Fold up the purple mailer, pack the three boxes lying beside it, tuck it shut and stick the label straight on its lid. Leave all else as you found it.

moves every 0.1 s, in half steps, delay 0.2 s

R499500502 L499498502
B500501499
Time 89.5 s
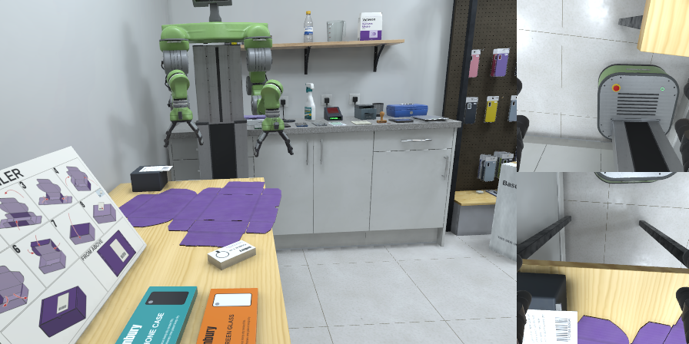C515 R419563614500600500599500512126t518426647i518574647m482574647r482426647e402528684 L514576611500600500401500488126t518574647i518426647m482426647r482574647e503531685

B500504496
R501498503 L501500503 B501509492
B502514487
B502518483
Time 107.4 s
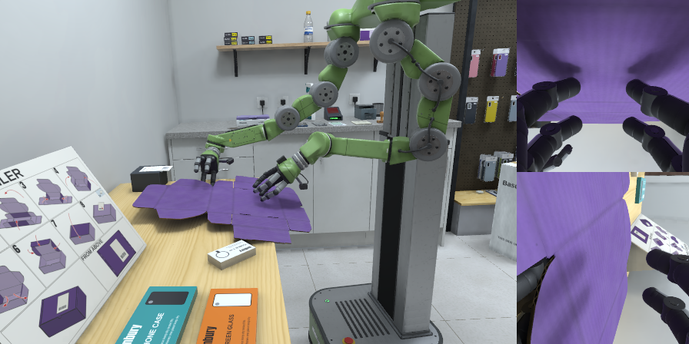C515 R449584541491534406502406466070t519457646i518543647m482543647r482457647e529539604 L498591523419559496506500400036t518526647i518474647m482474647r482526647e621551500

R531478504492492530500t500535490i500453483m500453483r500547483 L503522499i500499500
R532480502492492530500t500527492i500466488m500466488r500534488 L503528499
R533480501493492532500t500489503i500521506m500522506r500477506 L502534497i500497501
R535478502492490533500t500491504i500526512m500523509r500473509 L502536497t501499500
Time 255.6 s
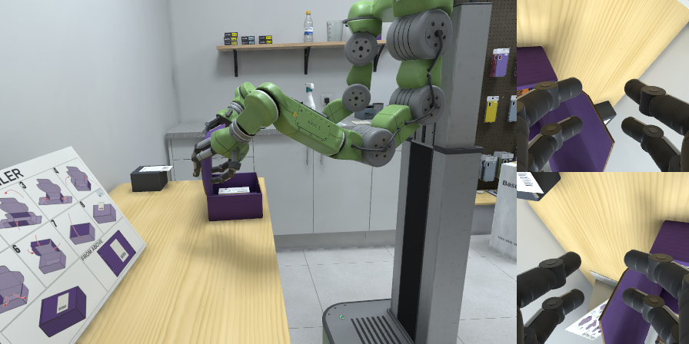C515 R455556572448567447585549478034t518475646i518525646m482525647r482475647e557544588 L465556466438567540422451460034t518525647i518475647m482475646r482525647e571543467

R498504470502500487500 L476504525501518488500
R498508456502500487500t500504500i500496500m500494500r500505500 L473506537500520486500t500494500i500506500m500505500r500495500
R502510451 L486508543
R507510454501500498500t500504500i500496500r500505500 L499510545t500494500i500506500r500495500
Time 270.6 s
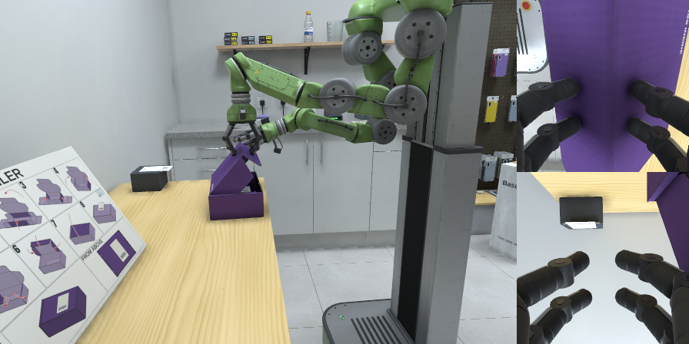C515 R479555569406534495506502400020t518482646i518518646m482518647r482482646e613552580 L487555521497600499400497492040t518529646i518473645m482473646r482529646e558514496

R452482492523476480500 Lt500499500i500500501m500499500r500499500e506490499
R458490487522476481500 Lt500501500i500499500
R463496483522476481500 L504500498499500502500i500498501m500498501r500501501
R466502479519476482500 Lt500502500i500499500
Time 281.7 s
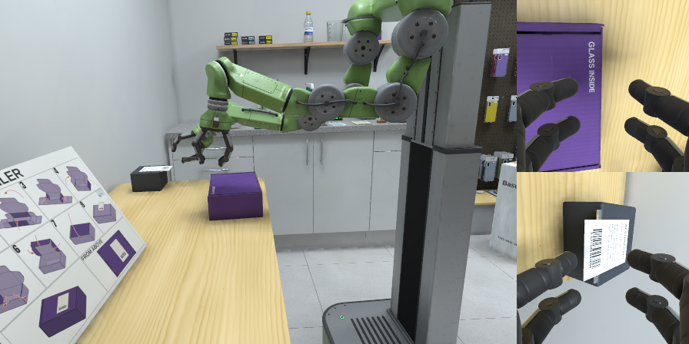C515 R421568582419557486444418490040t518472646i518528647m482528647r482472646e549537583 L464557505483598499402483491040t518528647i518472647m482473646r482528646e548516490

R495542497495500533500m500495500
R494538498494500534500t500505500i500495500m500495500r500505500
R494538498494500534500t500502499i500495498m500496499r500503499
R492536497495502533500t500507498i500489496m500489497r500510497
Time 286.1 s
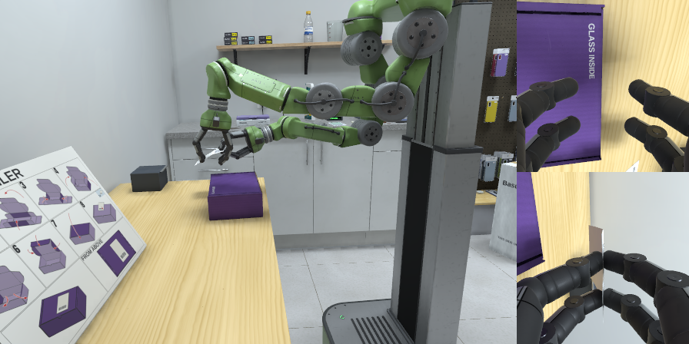C515 R472559547406526480474403497000t518495646i518506646m482505646r482494645e604552581 L463557510483598499402483491040t518528647i518472647m482473646r482528646e547516493

R570510417499496494500
R564510422499496494500
R541508450
R515502481
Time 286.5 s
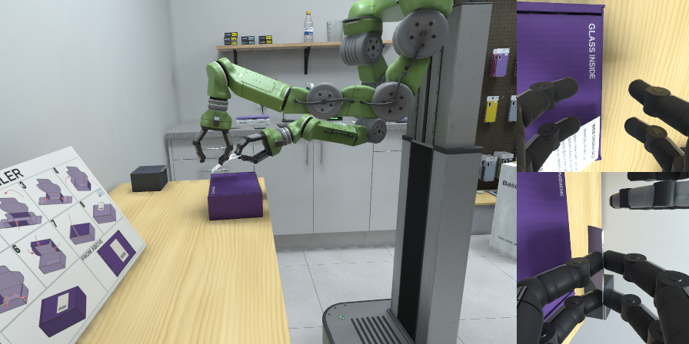C515 R486560530407530478470405497000t518495646i518506646m482505646r482494645e607552588 L463557510483598499402483491040t518528647i518472647m482473646r482528646e547516493

hold
hold
hold
hold
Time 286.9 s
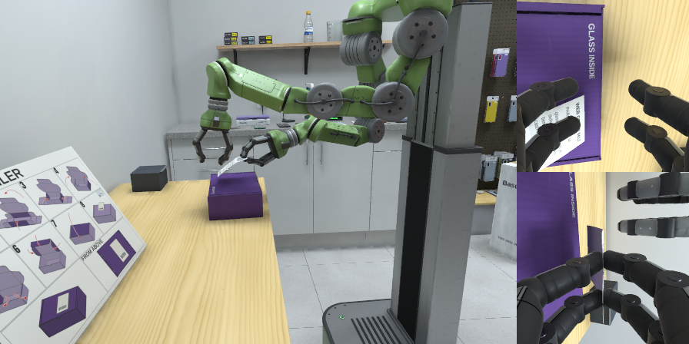C515 R488561527407530477470405497000t518495646i518506646m482505646r482494645e607552588 L463557510483598499402483491040t518528647i518472647m482473646r482528646e547516493

hold
R502500501
hold
R503500499
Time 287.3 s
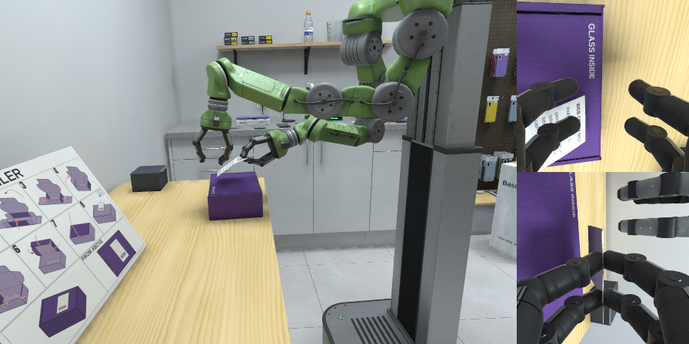C515 R488561527407530477470405497000t518495646i518506646m482505646r482494645e607552588 L463557510483598499402483491040t518528647i518472647m482473646r482528646e547516493

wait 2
R502498501503500499500 L502506511
R502500501504498501500t500514493i500477486r500520489 L502514523
R502516501504498498500 L501518527
R502534501502500494500 L501516527
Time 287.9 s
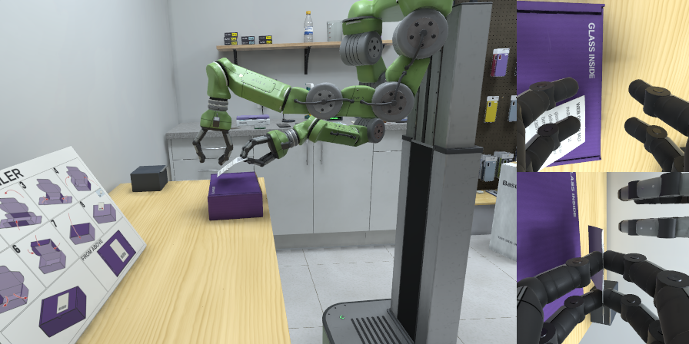C515 R488561527408531477470405496000t518495646i518506646m482505646r482494645e607552588 L463559512483598499402483491040t518528647i518472647m482473646r482528646e547516494

R504534501501500491500 L501518527
R506526499501500488500 L501516527
R506520499502500482500 L501516527
R506516499503500478500 L499516526
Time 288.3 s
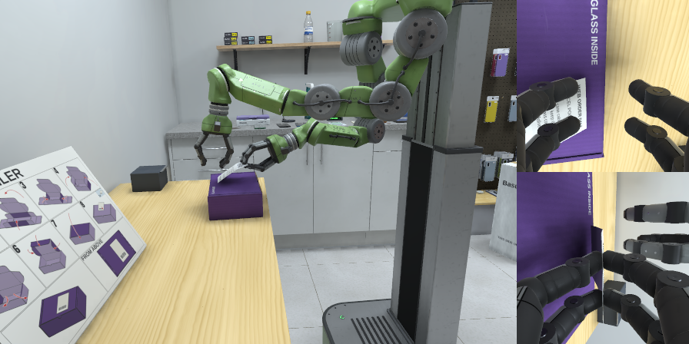C515 R488567528409535477465407495000t518495646i518506646m482505646r482494645e607552588 L463563518483599499402483491040t518528647i518472647m482473646r482528646e546517497

R506512499502500475500 L501518527
R503510499502500475500 L502518526
R503508499502500475500 L502526516
R503508499503500478500 L502534504
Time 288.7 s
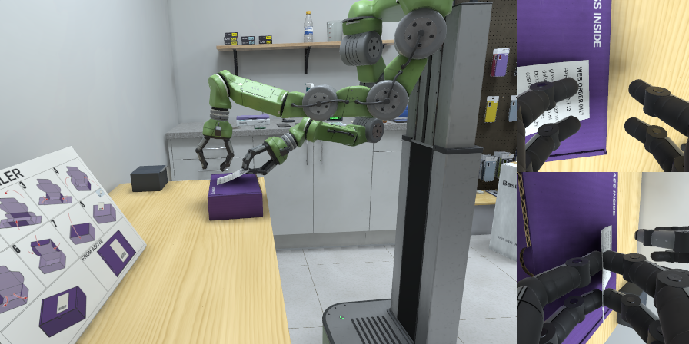C515 R489571528416550478450414493000t518495646i518506646m482505646r482494645e604551585 L463567524483599499402483491040t518528647i518472647m482473646r482528646e545518500

R503504499502500487500 L503534499
L502532497
R503500499 L498528499
Rt500511494i500482490m500481490r500516492 L494524498
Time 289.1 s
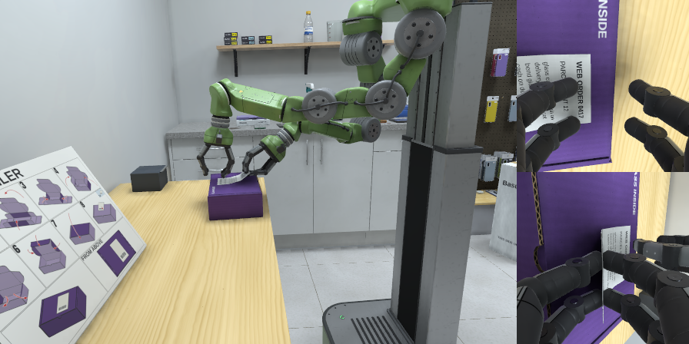C515 R489573528423561479439421492000t518495646i518506646m482505646r482494645e601550583 L463574525483599499402483491040t518528647i518472647m482473646r482528646e546521500

Rt500504498i500494497m500493497r500505498 L497516498
Rt500499500i500501500m500501500r500499500
Rt500499500i500501500m500501500r500499500 Lm500499501
Rt500498500i500502500m500502500r500498500
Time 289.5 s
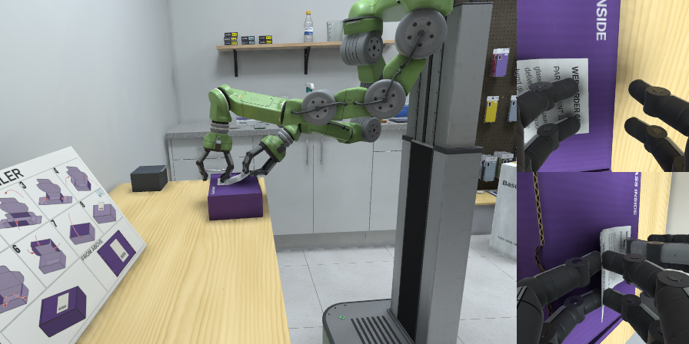C515 R490573528423560479440421492000t518494646i518506646m482506647r482494646e601550583 L462576525483598499402483491040t518528647i518472646m482473646r482528646e545520500

Rt500498500i500502500m500502500r500498500 Li500499502
Rt500494500i500506500m500507500r500494500
Rt500493500r500492500 L501514498
Rt500493500r500492500 Lm500499501
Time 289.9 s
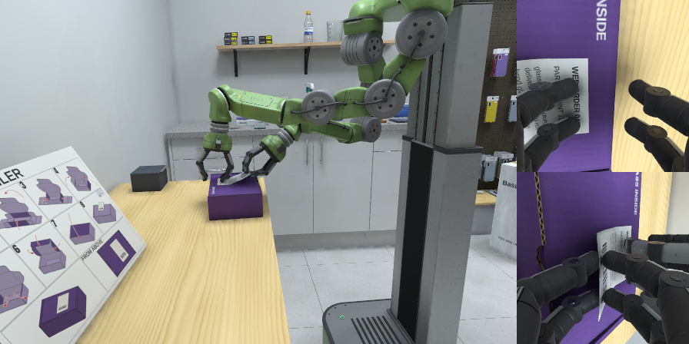C515 R490573528423561479440421492001t518491646i518508646m482508647r482491646e601550583 L462576525483599499402483491040t518528647i518472646m482472646r482528646e544520500

Rt500495500i500503501r500493500
Rt501497500
R503498499m500501500 Li500500502
Rt500504498i500494498m500494498r500505498
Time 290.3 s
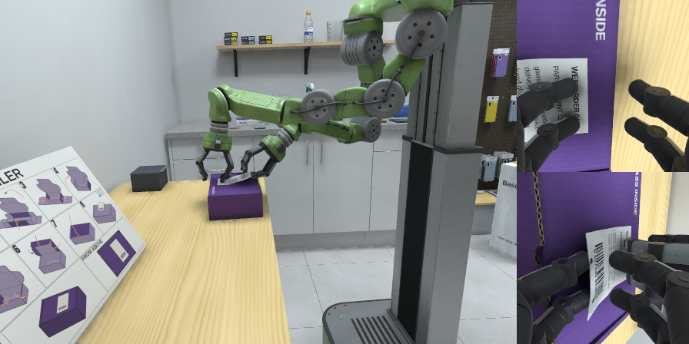C515 R489573528423560479440421492015t518483647i518514646m482514647r482482646e601550583 L461576525483599499402483491040t518528647i518472646m482472646r482528646e544520500

Rt500511496i500485494m500485494r500515495 Lm500499501
R504496501t500517493i500478489m500477489r500523490
R515496503t500514494i500482490r500519491
R529494507t500508498i500491497m500490496r500511496 Lm500499501
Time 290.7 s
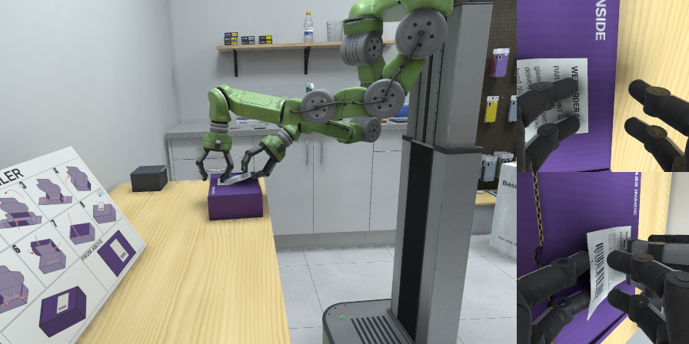C515 R489573528423560479440421492000t518489645i518505643m482505643r482490644e601550583 L461576525483599499402483491040t518528647i518472646m482472646r482528646e544520500

R543490512t500503499i500496498m500495498r500506498
R547486512t500501500i500499500m500498499r500502500 L505514496499500502500
R529490507t500499500i500501500m500499500r500499501 Li500496502
R509496501t500498501i500502501m500501500r500497501
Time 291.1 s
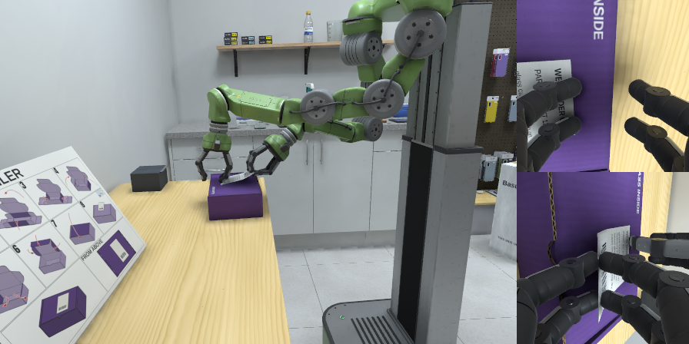C515 R495572530423561479439421492000t519491645i518504643m482504644r482492644e606549587 L461576525483599499402483491037t518528647i518475646m482474646r482528646e544520500

Rt500497501i500503501m500502501r500496501 Li500494501m500495501
Ri500504502m500503502r501497501 Li500493501
Rm500504502r501498501 Li500493501
Ri500503501 Li500493502m500495502
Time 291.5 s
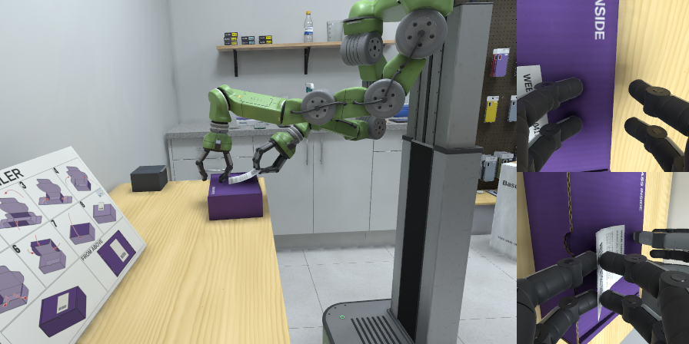C515 R498571530423561479440421492001t519489645i518506644m482506644r482489645e607548588 L461576525483598499402483491037t518528647i518475646m482474646r482528646e544520500

Rt500502499i500497498m500497498r501504498 Li500492502
Rt500508497i500488495m500488494r501512495 Lm500495502
Rt500513494i500480490m500480489r501520490 Li500492502
Rt500511495r501516492 Li500491501
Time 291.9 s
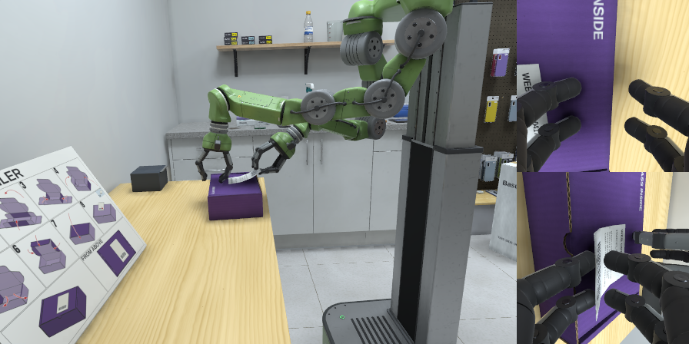C515 R498571530423561479439421492002t519489645i518507644m482507645r482489645e607548588 L461576525482598499402482491038t518528647i518474646m482473646r482528646e544520500

Rr501515493
Rr501515493 Lm500494501
R498494499500500507500r501515493 Li500491502
R494482498498500521500r501515493
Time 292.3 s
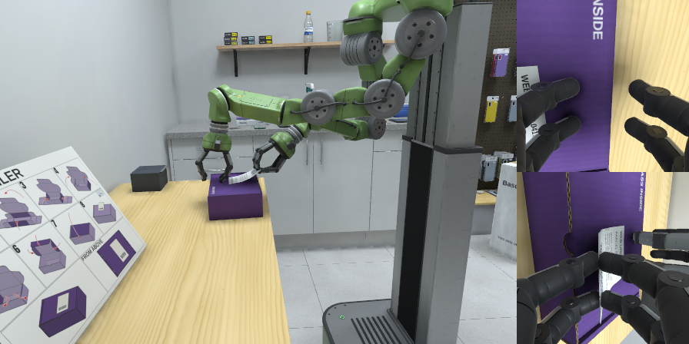C515 R498571530423561479439421492000t519492644i518503643m482503643r482492644e607548588 L461576525482598499402482491040t518528647i518472646m482473647r482528646e544520500

R492472497497500529500r501515493 L507500497m500494502
R491468496498500532500 L507478497
R489466495498500532500r501514494 L505450489
R489468495497500529500 L506426473i500502499m500502499
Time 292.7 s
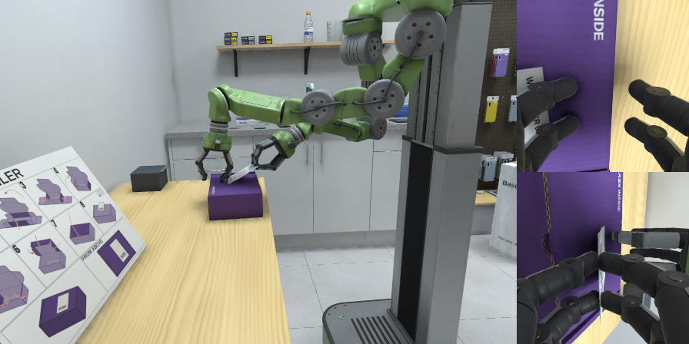C515 R495566530414545478455411494000t519492644i518503643m482503643r482492644e610549591 L461575525483599498402483491046t518528647i518466648m482468648r482528646e545520500

R489476495497500522500 L507426457i500506498m500504498
R486486493499500512500 L509438443i500507498
R479496491 L507458442m500503499
R475500491499500502500 L505478453i500502500
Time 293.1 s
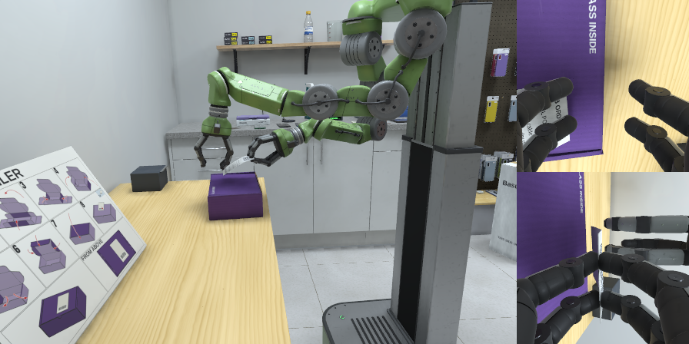C515 R493561529408531477469405495000t519492644i518503643m482503643r482492644e610550591 L462562518482598499402482491043t518528647i518469647m482470647r482528646e545517498

R482504495 L503490471m500501500
L503496488
Ri500485491r501514494
hold
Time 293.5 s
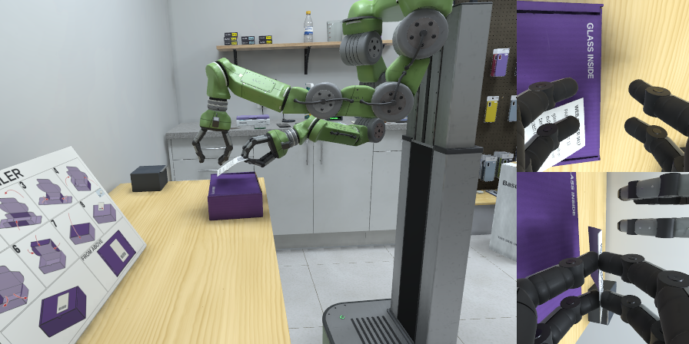C515 R488561528407530477470405495000t519492644i518503643m482503643r482492644e607552588 L463558510483598499402483491040t518528647i518472646m482472646r482528646e547515493

R503500499
hold
hold
R502500497
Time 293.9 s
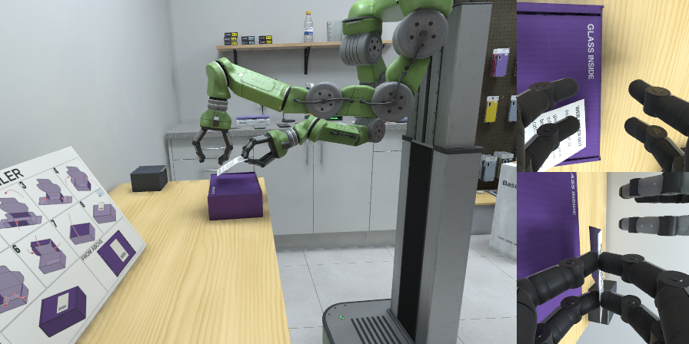C515 R488561528407530477470405495000t519492644i518503643m482503643r482492644e607552588 L463557510483598498402483491040t518528647i518472646m482472646r482528646e546515493

Rt499509496i501484491m501484491r501513494
hold
hold
R500518500498500496500 L501508513
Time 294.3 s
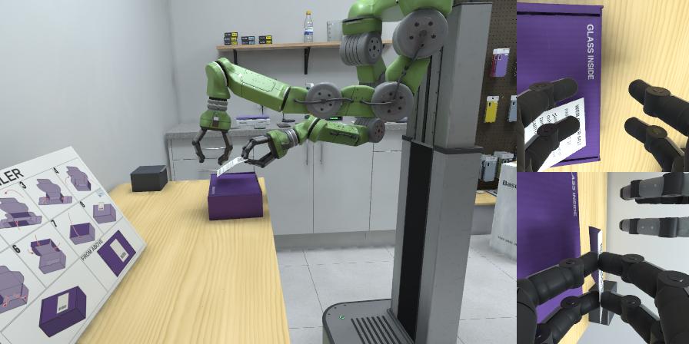C515 R488561528407530477470405495000t518492644i518503643m482503643r482492644e607552588 L463557510483598498402483491040t518528647i518472646m482472646r482528646e546515493

R500536500497502491500 L500518529
R502536501498502489500 L500522536
R504528501501500488500 L500522536
R506520502501500484500 L501520534
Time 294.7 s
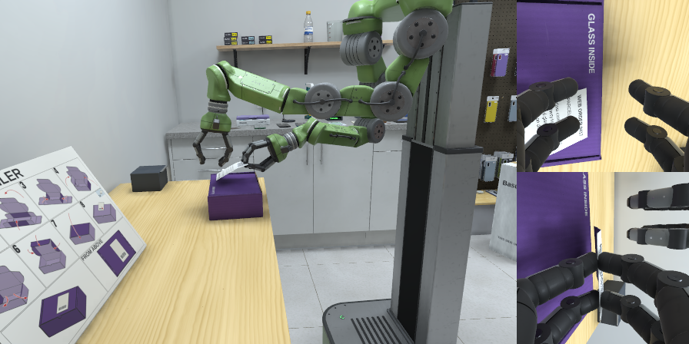C515 R488567528409535478465406497000t518491644i518503643m482503643r482492644e607552588 L463561515483599498402483491040t518528647i518472646m482472646r482528646e546516495

R507516500503500478500 L502522533
R506512499502500475500t500509496i501484490m501483490r501513494 L502522533
R504510498502500475500i501484490m501483490r501513494 L501522532
R501508498504500476500i501484490m501483490r501513494 L501528520
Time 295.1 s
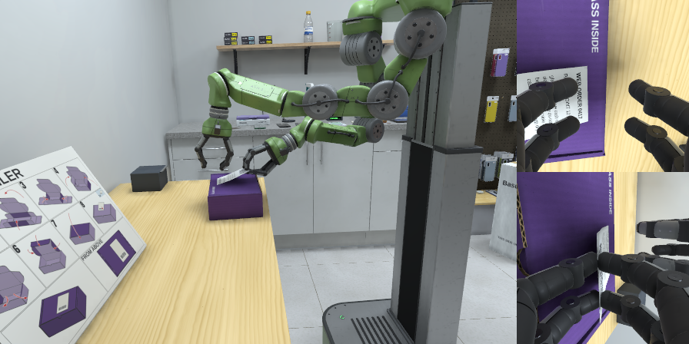C515 R489571528414546478454412496000t518491644i518503643m482503643r482492644e606551587 L462565521483599498402483491040t518528647i518472646m482472646r482528646e545517498

R501508498503500478500i501484490m501483490r501513494 L501534506
R503504499502500487500i501484490m501483490r501513494 L503534499
Ri501484490m501483490r501513494 L504534498
Ri501484490m501483490r501513494 L503530499
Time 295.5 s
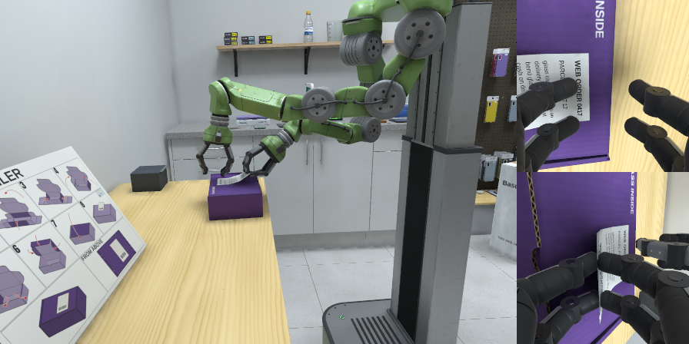C515 R489573528423560479440420495000t518491644i518503643m482503643r482492644e601550583 L462572525483599498402483491040t518528647i518472646m482472646r482528646e545518500

Ri501484490m501483490r501513494 L503524499
R503498499i501484490m501483490r501513494 L503514499
Ri501484490m501483490r501513494
Ri501484490m501483490r501513494 L501512498m500499501
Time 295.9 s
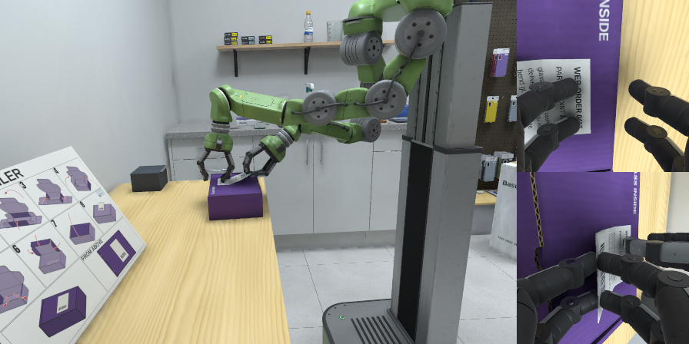C515 R489574528423560479439421494000t518491645i518502642m482503643r482492644e601550583 L462576525483598498402482491039t518528647i518473646m482473646r482528646e545521500

Ri501484490m501483490r501513494
Ri501484490m501483490r501513494
Ri501484490m501483490r501513494 Li500499502m500498502
Ri501484490m501483490r501513495
Ri501484490m501483490r501513495
Rt500507497i500488493m501487493r501510496
Rt500502499i500496498m500496498r500504499
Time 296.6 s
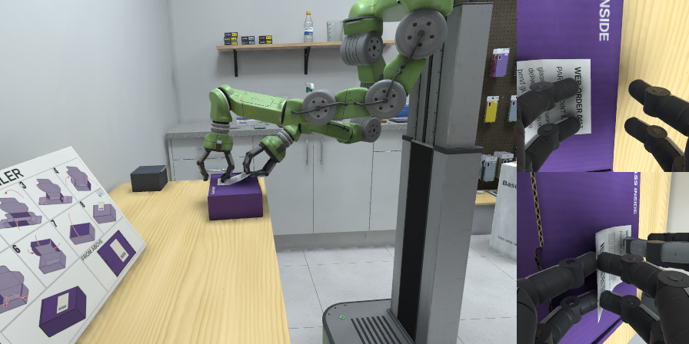C515 R489574528423560479439421494000t518491645i518502642m482503643r482492644e601550583 L462576525483599499402483491040t518528647i518472646m482473646r482528646e545520500

Rt500499500i500501500m500501500r500500499 Li500498501
Rt500499500i500501500m500501500r500499500 Lm500497501
Rt500498500i500502500m500502500r500498500
Rt500498500i500502500m500502500r500498500
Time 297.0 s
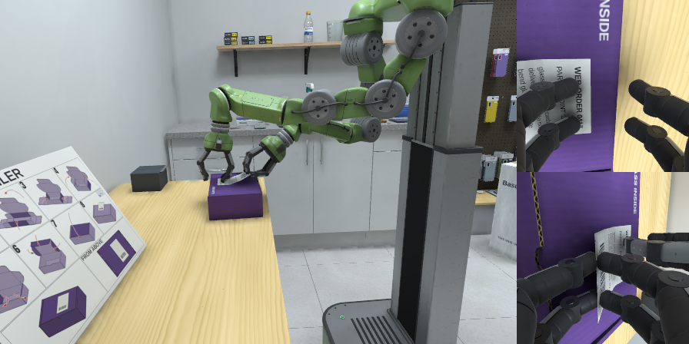C515 R489574528423560479439421494000t518490645i518503643m482504644r482491645e601550583 L462576525483599499402483491040t518528647i518473646m482473646r482528646e545520500

Rt500493500i500508501m500508501r500493500
Rt500486501i500516503m500515502r500486501
Rt500485501i500516503m500515502r500484501 Li500498502
Rt500487501i500512502m500511502r500485501
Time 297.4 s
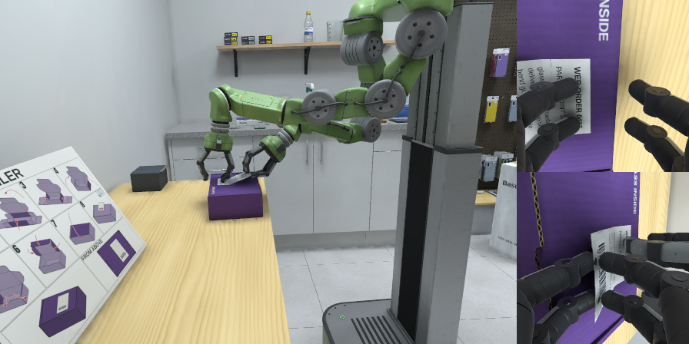C515 R489574528423560479439421494007t518485645i518508643m482509644r482486645e601550583 L462576525483599499402483491040t518528647i518472646m482472646r482528646e545520500

Rt501491500m500506501r500487501
Ri500503501m500504501r500488501
Rt501504499i500494499m500494499r500502500
Rt500513497i500484495m500484495r500514496
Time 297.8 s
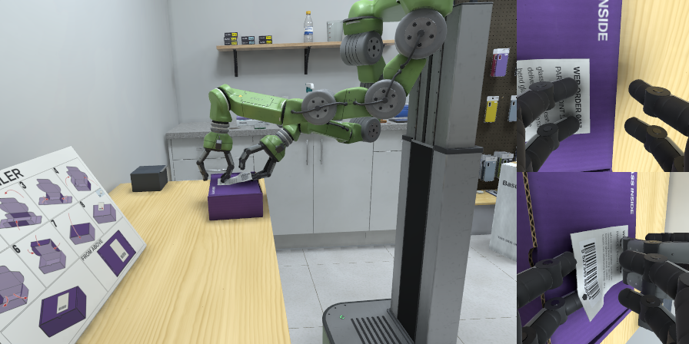C515 R489573528423560479440420495036t518471646i518522646m482522646r482477646e600550582 L462576525483599498402483491040t518528647i518472647m482472647r482528646e545520500

R506504499499500497500t500520495i500476491m500476491r500523492
hold
Rt500508499i500492498m500492498r500509497
R500498500t500489505i500523508m500522507r500481506 Li500498501
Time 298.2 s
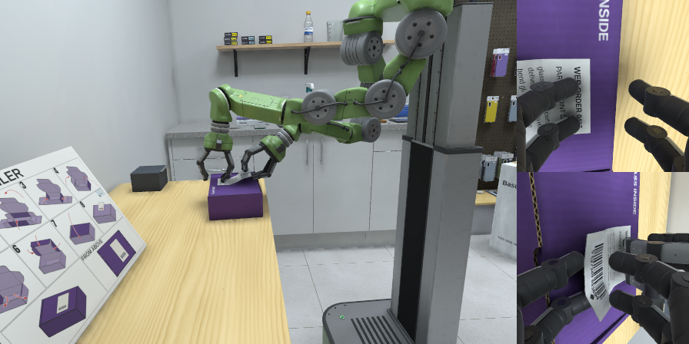C515 R489574528424561479439421494004t519485643i518505640m482506641r482491642e600550582 L462576525483599498402483491040t518528647i518472647m482472647r482528646e545520500

Rt500486505i500528508m500526507r500478506 Lm500497501
R498496499i500524506r500476505
R497496498t500496501i500508501m500507501r500484502
R498498499t499500500i500499499m500498499r500487500
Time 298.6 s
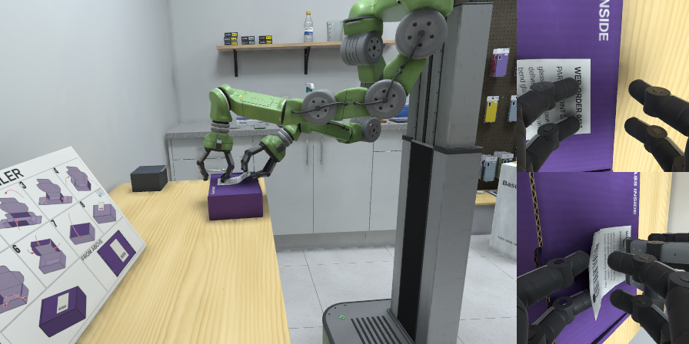C515 R489573528423561479439421495030t519477647i518522647m482524647r482479647e600550582 L462576525483599498402483491040t518528647i518472647m482472647r482528646e545520500

R500498500r500490500
Rt500502499m500497499
R503498502t500503499r500493500 Li500497501
R509496504r500494500
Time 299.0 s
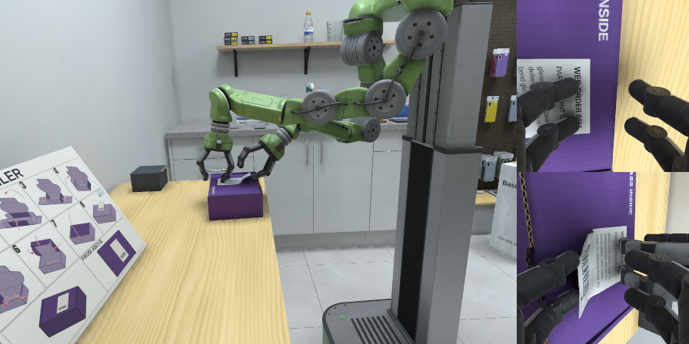C515 R489572528424561479439421494035t518474647i518525647m482526647r482473647e600550582 L462576525483599499402483491040t518528647i518472647m482472647r482528646e545520500

R514498504i500499500r500496500
Rr500499500
Rt500499500r500502500
Rr500504500
